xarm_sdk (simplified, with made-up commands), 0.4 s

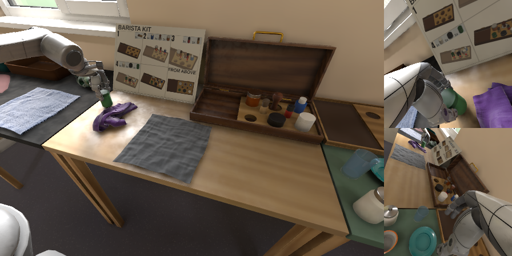R 539 -436 225, 0 0 -100, 62 79 0, 67, tips 12 9 134, 26 92 136, 7 93 135, -11 44 71. L 634 566 56, 0 0 -100, -92 -38 0, 36, tips 14 -23 134, 26 -75 135, 7 -75 135, -11 -45 62. Base. Head 17 41. Camera 135 25 431, 72 22 -66, 29 -96 0
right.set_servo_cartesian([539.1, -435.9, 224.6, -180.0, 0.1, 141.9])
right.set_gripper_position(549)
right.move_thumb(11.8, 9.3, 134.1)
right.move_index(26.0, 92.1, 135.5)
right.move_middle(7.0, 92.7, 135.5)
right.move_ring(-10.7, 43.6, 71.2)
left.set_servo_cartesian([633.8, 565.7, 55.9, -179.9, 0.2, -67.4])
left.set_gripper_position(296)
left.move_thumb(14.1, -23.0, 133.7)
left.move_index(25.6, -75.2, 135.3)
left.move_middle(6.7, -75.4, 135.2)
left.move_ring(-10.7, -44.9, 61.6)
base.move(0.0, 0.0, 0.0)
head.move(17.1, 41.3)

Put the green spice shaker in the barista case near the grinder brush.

right.set_servo_cartesian([538.9, -436.2, 224.5, -180.1, 0.0, 141.9])
right.set_gripper_position(552)
right.move_thumb(11.6, 9.0, 134.3)
right.move_index(26.0, 92.3, 135.5)
right.move_middle(6.9, 92.8, 135.5)
right.move_ring(-10.7, 43.2, 70.6)
left.set_servo_cartesian([633.7, 566.1, 103.2, -180.0, 0.3, -67.4])
left.set_gripper_position(174)
left.move_thumb(16.0, -45.8, 127.8)
left.move_index(23.9, -62.6, 132.3)
left.move_middle(6.5, -64.7, 131.9)
left.move_ring(-10.7, -45.8, 60.3)
base.move(-0.1, 0.0, 0.0)
